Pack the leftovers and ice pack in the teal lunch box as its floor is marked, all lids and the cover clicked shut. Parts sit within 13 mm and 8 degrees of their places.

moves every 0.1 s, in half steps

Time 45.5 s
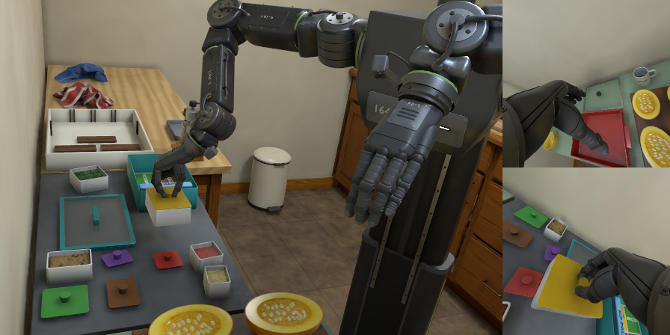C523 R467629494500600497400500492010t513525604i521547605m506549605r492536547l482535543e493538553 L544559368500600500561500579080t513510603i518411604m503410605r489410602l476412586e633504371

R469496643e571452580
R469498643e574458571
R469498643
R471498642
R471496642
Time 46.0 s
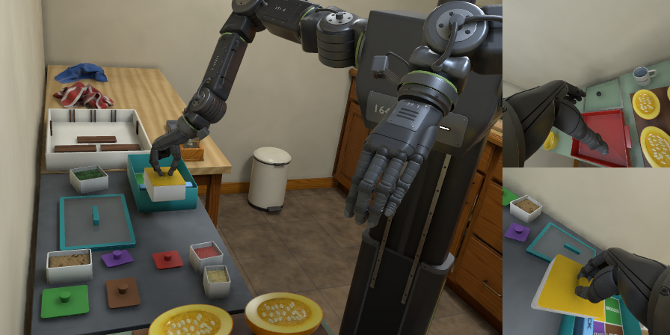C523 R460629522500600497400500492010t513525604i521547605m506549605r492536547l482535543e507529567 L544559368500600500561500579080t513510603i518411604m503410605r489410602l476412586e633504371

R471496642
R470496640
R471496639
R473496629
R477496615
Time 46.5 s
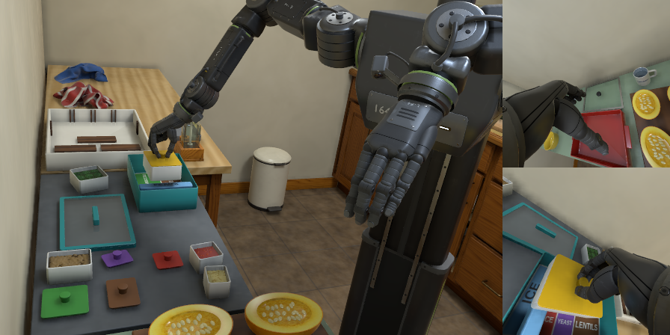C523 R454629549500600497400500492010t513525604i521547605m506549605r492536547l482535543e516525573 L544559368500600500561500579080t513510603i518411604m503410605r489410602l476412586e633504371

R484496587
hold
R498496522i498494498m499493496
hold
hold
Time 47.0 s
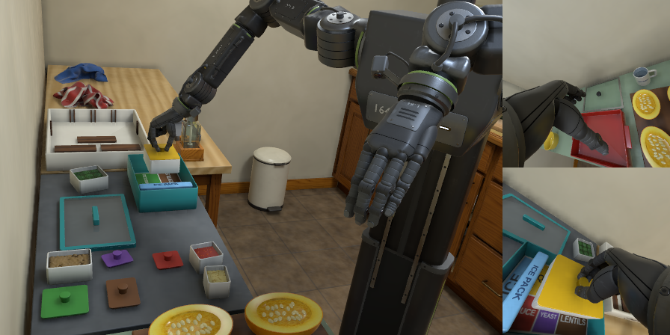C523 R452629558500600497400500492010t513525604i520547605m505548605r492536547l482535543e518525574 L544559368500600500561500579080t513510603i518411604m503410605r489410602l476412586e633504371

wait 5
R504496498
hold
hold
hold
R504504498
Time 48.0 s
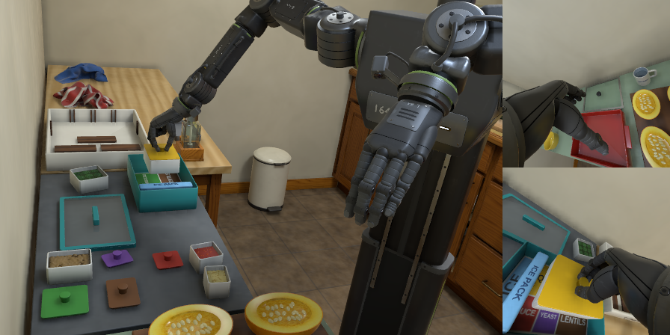C523 R452629558500600497400500492010t513525604i520547605m505548605r492536547l482535543e518525574 L544559368500600500561500579080t513510603i518411604m503410605r489410602l476412586e633504371

R505514497
R505536497
R504556498
R504574498
R504578498
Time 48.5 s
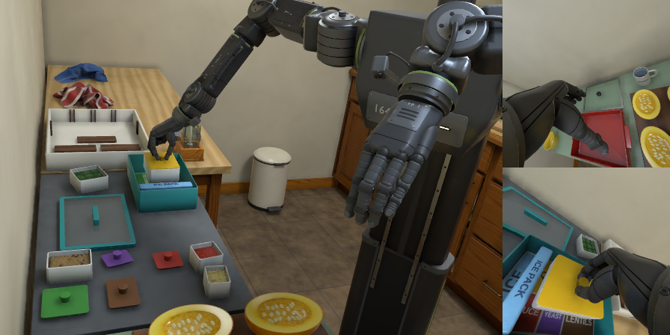C523 R453637557500600497400500493010t513525604i520547605m505548605r492536547l482535543e518533574 L544559368500600500561500579080t513510603i518411604m503410605r489410602l476412586e633504371

R505562493503500501500e460540477
R508542482e428498455
R513522470500500500500e423476451
R517510461e443480463
R519504460e466488475
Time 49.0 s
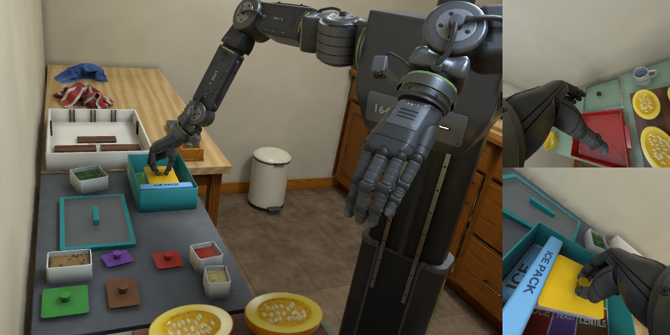C523 R454646554500600498400500493010t513525604i520547605m505548605r492536547l482535543e508536568 L544559368500600500561500579080t513510603i518411604m503410605r489410602l476412586e633504371

R518498463
R515498473
R508496482
R488498491
R470498491
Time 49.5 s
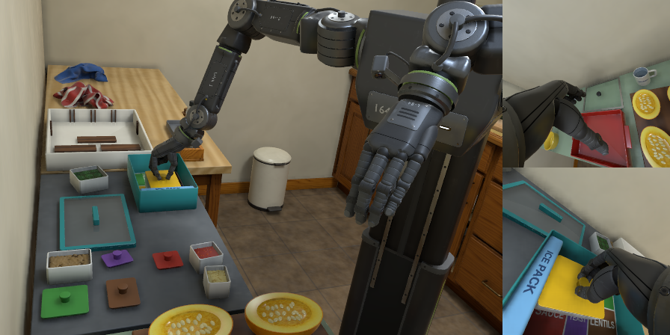C523 R455647549500600498400500493010t513525604i520547605m505548605r492536547l482535543e505535566 L544559369500600500561500579080t513510603i518411604m503410605r489410602l476412586e633504371

R458498491
R457500487
R470502491
R484502495
hold
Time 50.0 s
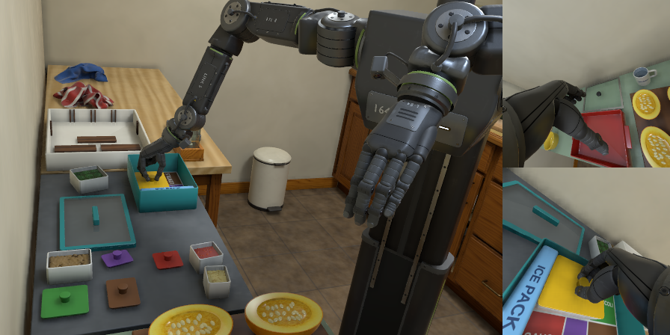C523 R448647547501600498400500493010t513525604i520547605m505548605r492536547l482535543e501537562 L544559368500600500561500579080t513510603i518411604m503410605r489410602l476412586e633504371

hold
R503498501
hold
hold
hold
R503502501t500507499i499497499m500497499
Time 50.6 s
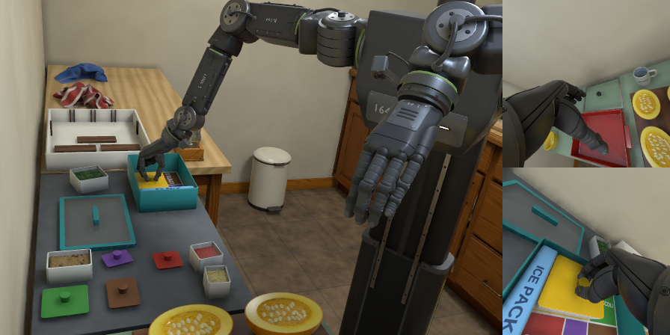C523 R448648547500600498400500493010t513525604i520547605m505548605r492536547l482535543e501537562 L544559368500600500561500579080t513510603i518411604m503410605r489410602l476412586e633504371

Rt501500500i500500501m500499500
R503502501t500499500i500501500m500501500
Rt500498500i500502500m500502500
Rt500498500i500503500m500502500
Rt500497500i500504500m500503500
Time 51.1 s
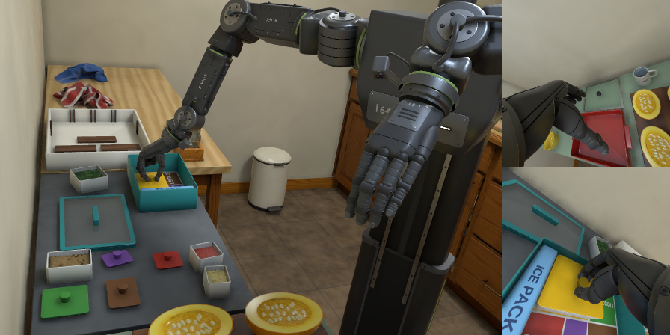C523 R448648547500600498400500493013t513523604i520548605m505550605r492536547l482535543e501537562 L545559368500600500561500579080t513510603i518411604m503410605r489410602l476412586e633504371

Rt500492500i500513500m500510500r500500501l500499502
Rt500491500i501515500m500512500r500497503l501498503
Rt500491500i500514499m500511500r500498505l501499504
Rt499493500i499510499m500508500r500499503
R505488493500496500500t499490500i499510499m500509500r500500502l500500501
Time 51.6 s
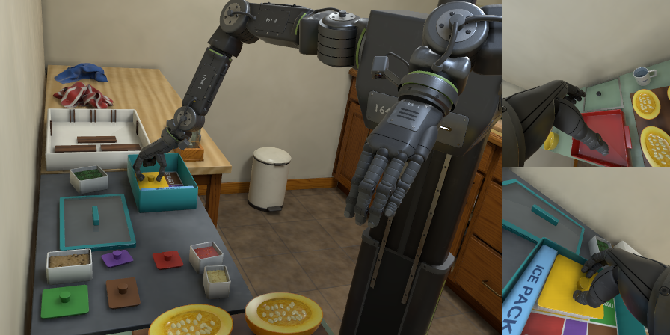C523 R447648547500600498400500493034t513517604i520565604m505562604r492534552l482534547e501537562 L544559368500600500561500579080t513510603i518411604m503410605r489410602l476412586e633504371

R512460480500490500500t499484500i500507501m500514500r500500502l500500501
R518440458500480500500t500489500i500502501m500509500l500500501
R527436433501468502500t500499500r500500502
R533450411501458502500t501506500m500497500r500500502l500500501
R536468396501450502500m500496501l500500501
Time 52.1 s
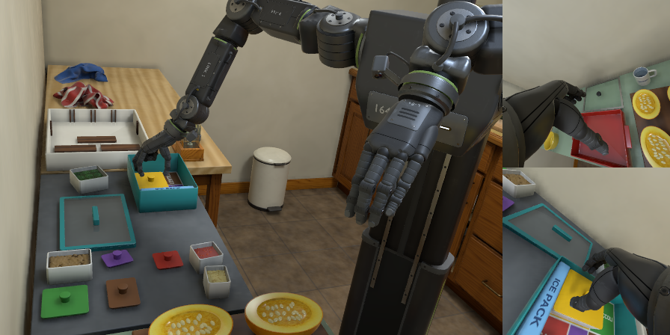C523 R452639536500600499403500475049t513508604i520568605m505571605r492534554l482533548e504531565 L545559368500600500561500579080t513510603i518411604m503410605r489410602l476412586e633504371

R538484390498448501500m500496501l500500501
R539494389498448501500r500500501l500500501
R540496391500448500500
R540496391500448500500l501499501
R540498391500448500500
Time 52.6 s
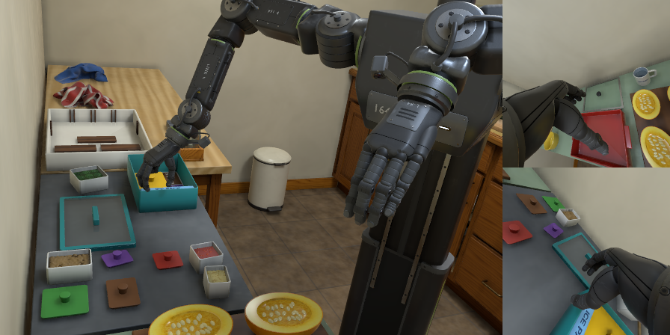C523 R459637514500600499418500442045t513510604i520568605m505569605r492534556l482533550e501531562 L544559368500600500561500579080t513510603i518411604m503410605r489410602l476412586e633504371

R540498391500448500500
R540498391500448500500
R540498391500448500500
R540498391498448501500
R540500391498448501500
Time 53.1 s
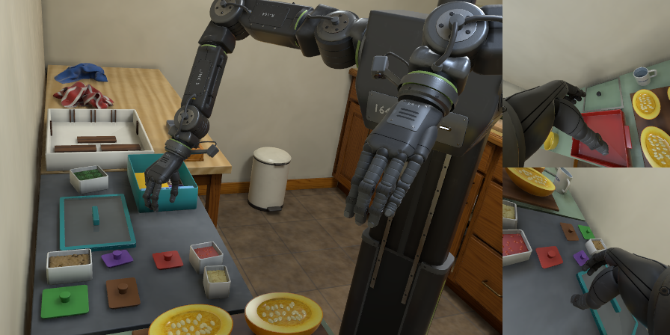C523 R466638492500600500444500417045t513510604i520568605m505569605r492534556l483533550e495534555 L544559368500600500561500579080t513510603i518411604m503410605r489410602l476412586e633504371

R540506391500448500500
R540518391500448500500
R537534402500454500500
R529552425498464501500
R519556451499476503500
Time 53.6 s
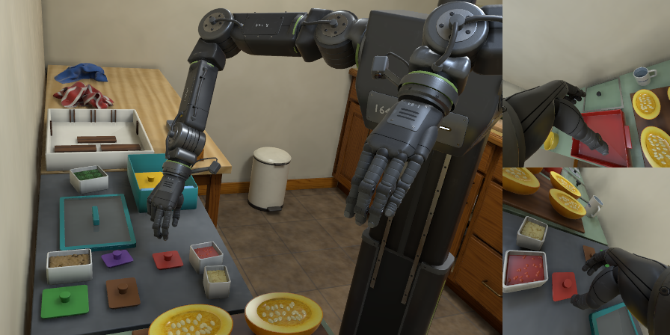C523 R472644473501600500472500404045t513510604i520568605m505569605r492534556l483533550e489544546 L544559368500600500561500579080t513510603i518411604m503410605r489410602l476412586e633504371

R512540475
hold
hold
R505500502500500500500
hold
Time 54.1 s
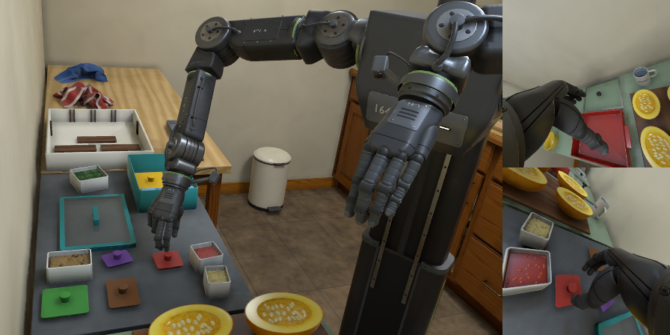C523 R473648471500600500476500403045t513510604i520568605m505569605r492534556l483533550e488549543 L545559368500600500561500579080t513510603i518411604m503410605r489410602l476412586e633504371

hold
hold
R503520501t500502500i500498500m500498500
R503538501t500505500i500495500m500495500
R503548501m500495500
R501546502t500504500i500495500m500495500
